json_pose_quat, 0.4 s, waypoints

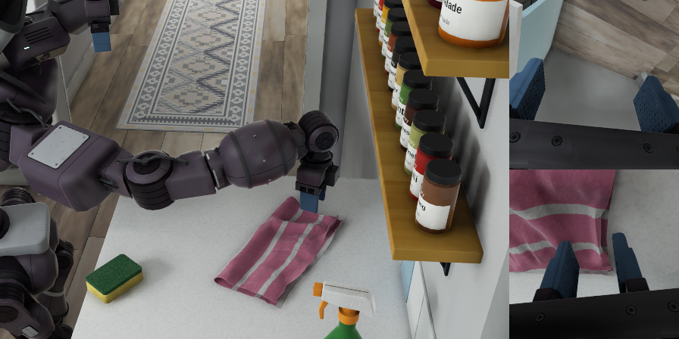R 870 -487 50, -1 -3 -100, 57 82 -3, 38. L 456 -52 269, 0 0 -100, 0 100 0, 94. Camera 501 -1605 990, 17 79 -59, 98 -20 1
{"right": {"position": [0.870, -0.487, 0.050], "rotation": [0.000, -0.300, -0.954, 0.015], "gripper": 0.038}, "left": {"position": [0.456, -0.052, 0.269], "rotation": [0.000, -0.001, -1.000, 0.000], "gripper": 0.094}}

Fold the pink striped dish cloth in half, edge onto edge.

{"right": {"position": [0.868, -0.487, 0.052], "rotation": [0.001, -0.302, -0.953, 0.017]}}
